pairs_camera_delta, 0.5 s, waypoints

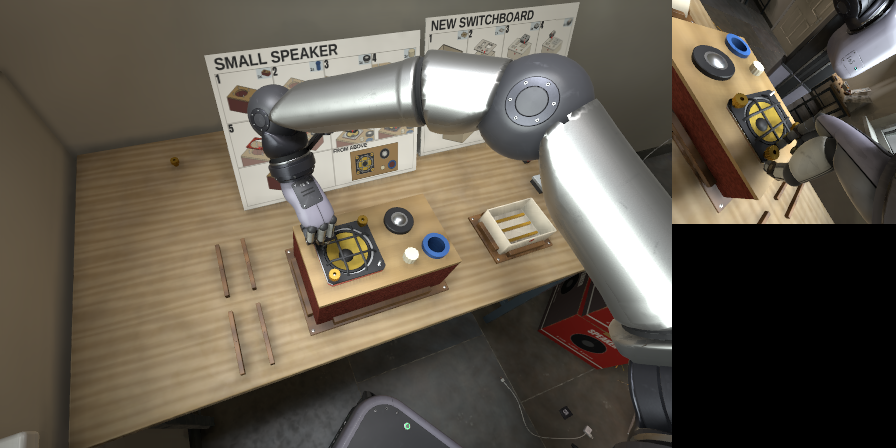R -32 13 559, -9 52 85, 54 74 -40, 12, tips 13 22 104, 13 57 105, 5 36 62, -8 34 56. Base. Camera 630, 9 -52 -85

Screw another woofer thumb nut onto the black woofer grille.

position x=+1 y=+0 z=+2 rotation rx=+0.1 ry=+0.0 rz=+0.0 grip=-7 thumb thumb_x=+0 thumb_y=+6 thumb_z=-1 index index_x=+0 index_y=-6 index_z=-1 middle middle_x=+0 middle_y=+0 middle_z=+0 ring ring_x=+0 ring_y=+0 ring_z=-1 | base forward=+0 left=+0 turn_left=+0.0
